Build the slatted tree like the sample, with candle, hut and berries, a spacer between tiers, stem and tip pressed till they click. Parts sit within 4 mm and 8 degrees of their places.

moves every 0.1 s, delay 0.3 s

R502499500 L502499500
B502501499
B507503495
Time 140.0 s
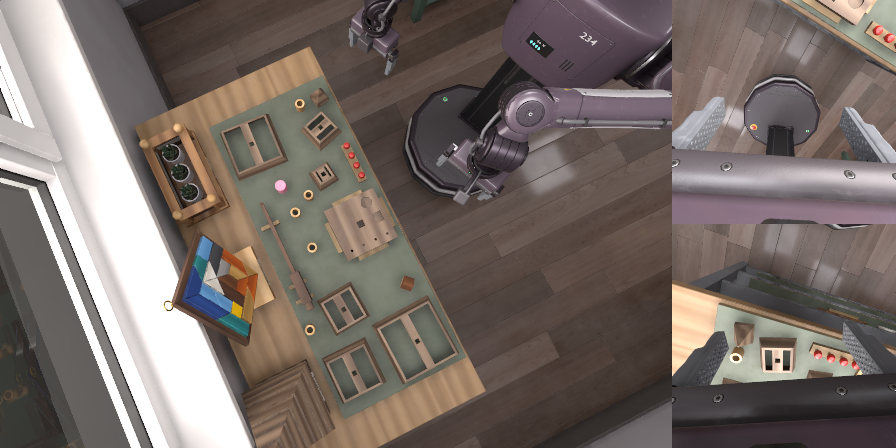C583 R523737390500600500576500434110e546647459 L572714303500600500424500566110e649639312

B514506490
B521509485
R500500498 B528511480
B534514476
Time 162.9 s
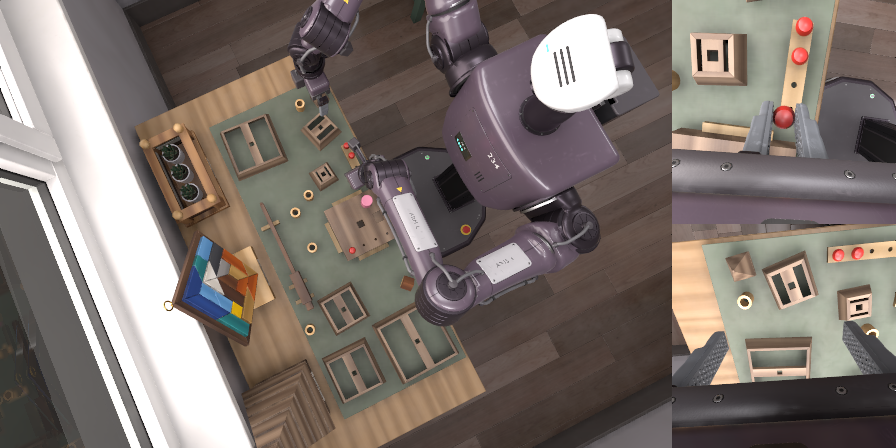C583 R485737365500600500544500410110e534646419 L516773321482594530586500551020e551676239

L506496447500491500500
L505498447499491500500
L505500446499490500500
L505503448500490500500e535503475
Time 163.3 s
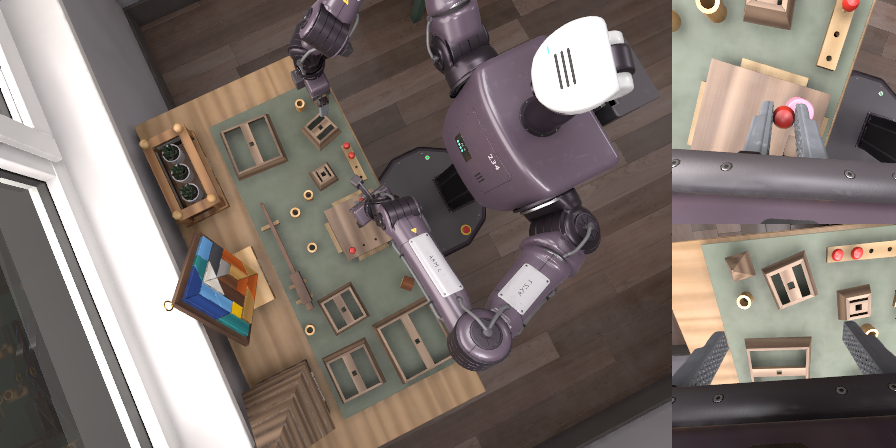C583 R486737365500600500544500410110e534647419 L518769297478594527578500563020e564673220

L504511460500493500500e524505484
L503520475500496500500
L502525488
L501523497500499500500
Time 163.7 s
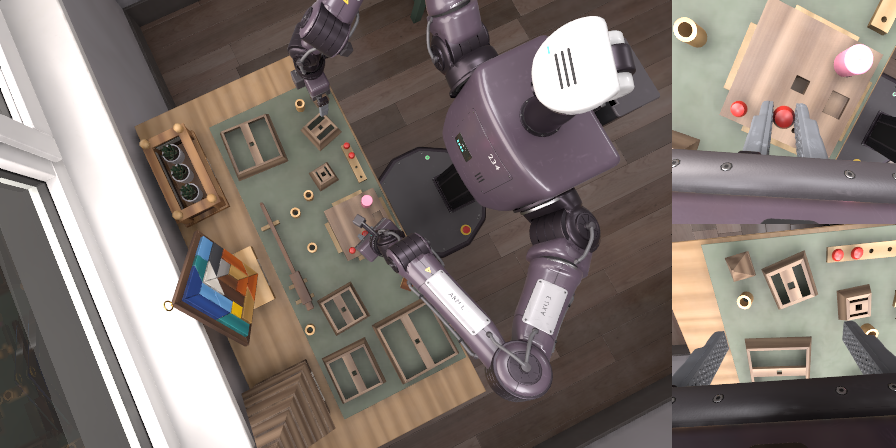C583 R486737365500600500544500410110e534647419 L520769276475594524569500573020e581673207

L501514500
hold
hold
hold
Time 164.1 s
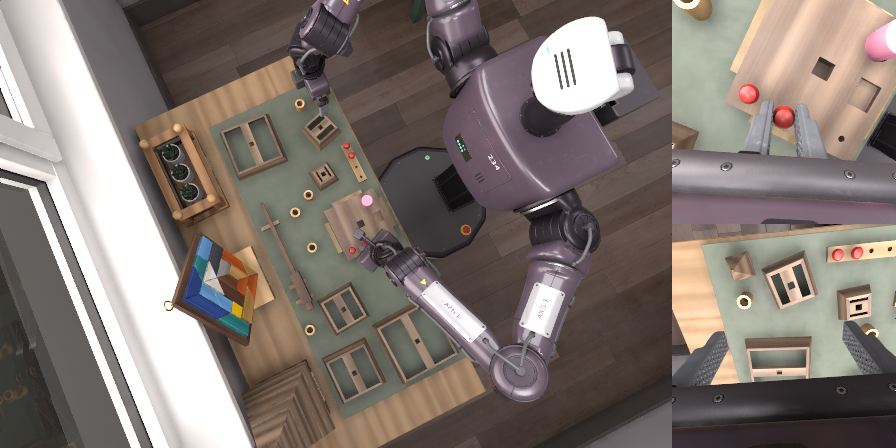C583 R485737365500600500544500410110e534647419 L521780270474594523566500575020e583679205

L500500500499500501500
L499502501
L500506501
L501509500
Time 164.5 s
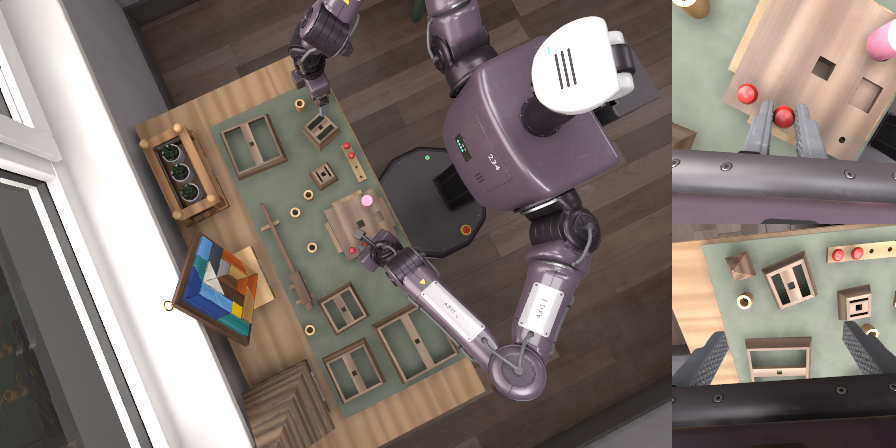C583 R486737365500600500544500410110e534647419 L521780270474594523566500575020e583679205

L502509500
L501508500
hold
L502501500
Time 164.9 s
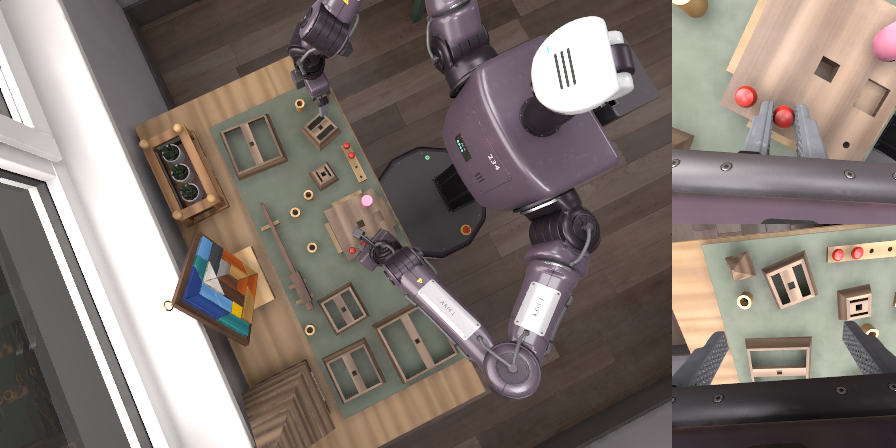C583 R485737365500600500544500410110e534647419 L521784270474594522566501575020e581681205

hold
hold
L501499500500500500511
L501497500
L501488503e499491502
